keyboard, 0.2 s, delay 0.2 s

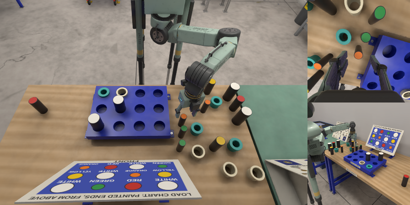R 160 641 363, 0 100 0, -96 0 -28, 62. Base. Camera 770, 3 84 54, 100 -3 0

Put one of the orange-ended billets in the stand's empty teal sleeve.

> f21 w1 x16
